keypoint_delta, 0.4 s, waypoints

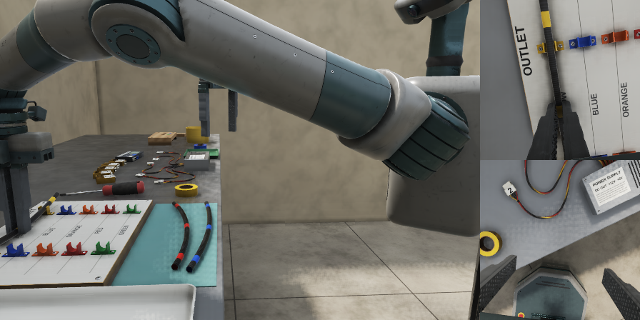R -59 114 996, 0 100 0, 51 0 86, 128. L -394 239 575, 0 100 0, 100 0 6, 9. Camera 263, 0 20 98, 100 0 0

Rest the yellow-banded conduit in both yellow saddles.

R500500500500500500500500500 L500500500511500501489500499
